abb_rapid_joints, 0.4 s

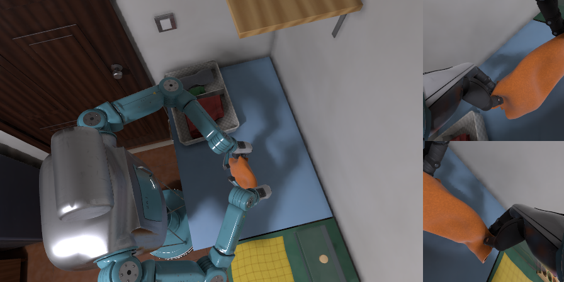R joints 47 21 -46 98 23 -92 45, 526 -121 967, -11 0 -99, 99 0 -11, 6, tips 16 31 125, 21 50 126, 5 52 126. L joints 78 23 -90 93 45 -76 76, 524 64 966, -11 0 -99, -99 1 11, 6, tips 15 -30 124, 20 -51 125, 3 -51 125. Torso joints 382. Base. Camera 363 -256 2044, 5 37 -93, 95 -32 -7
T_ROB_R: MoveAbsJ [47.1,20.6,-45.6,98.1,23.0,-91.5,45.4], vmax, fine, tool0;
T_ROB_R: g_MoveTo 5.7;
T_ROB_R: Set_thumb [15.8,30.5,124.7];
T_ROB_R: Set_index [20.9,50.5,125.7];
T_ROB_R: Set_middle [5.0,52.0,125.9];
T_ROB_L: MoveAbsJ [78.5,23.0,-89.7,93.2,45.4,-75.9,75.6], vmax, fine, tool0;
T_ROB_L: g_MoveTo 5.6;
T_ROB_L: Set_thumb [15.0,-30.0,124.3];
T_ROB_L: Set_index [20.1,-50.5,125.3];
T_ROB_L: Set_middle [3.1,-50.6,125.5];
Set_torso [382.0];
Set_base [0.0,0.0,0.0];

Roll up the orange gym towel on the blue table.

T_ROB_R: MoveAbsJ [45.9,21.1,-46.1,98.5,21.1,-89.4,45.9], vmax, fine, tool0;
T_ROB_R: g_MoveTo 0.0;
T_ROB_R: Set_thumb [18.6,60.2,113.6];
T_ROB_R: Set_index [19.0,30.5,116.4];
T_ROB_R: Set_middle [5.0,41.2,120.2];
T_ROB_L: MoveAbsJ [77.6,23.1,-90.4,93.7,42.5,-75.0,77.0], vmax, fine, tool0;
T_ROB_L: g_MoveTo 0.0;
T_ROB_L: Set_thumb [17.6,-58.7,113.4];
T_ROB_L: Set_index [19.4,-32.4,116.5];
T_ROB_L: Set_middle [5.3,-40.9,120.2];
Set_base [0.1,0.0,0.0];
